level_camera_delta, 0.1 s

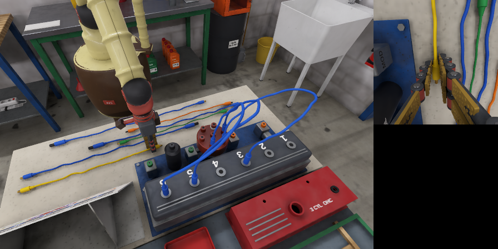R -149 638 436, 0 100 0, -36 0 93, 13. Base. Camera 659, -2 76 65, 100 2 0

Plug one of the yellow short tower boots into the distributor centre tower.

R501493500499499501487 B500500500
